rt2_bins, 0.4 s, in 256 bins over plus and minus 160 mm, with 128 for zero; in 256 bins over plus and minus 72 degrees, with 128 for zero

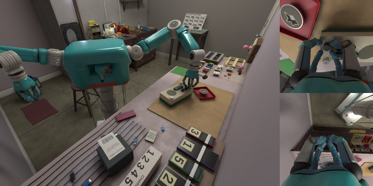R 369 -318 177, 0 1 -100, 3 100 1, 5, tips 0 -9 124, 9 0 124, 0 9 123, -9 0 123. L 309 602 89, 0 0 -100, 94 -35 0, 31, tips 0 22 123, 22 0 123, 0 -22 123, -22 0 123. Base. Camera 984 138 598, -79 13 -60, 18 98 -2

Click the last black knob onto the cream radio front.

0 128 128 128 128 128 128 247 128 128 128 128 128 128 128 128 128 128 128 128 128 128 127 128 128 128 212 128 124 128 124 128 128 128 132 128 132 128 128 128 128 128
